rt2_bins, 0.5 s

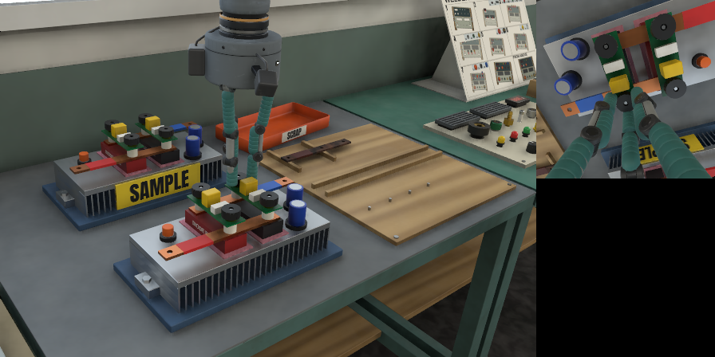R 378 -456 127, 1 1 -100, 91 42 1, 23. Camera 829 139 494, -58 -68 -45, -78 63 6

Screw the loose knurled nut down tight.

0 128 128 128 128 128 128 180
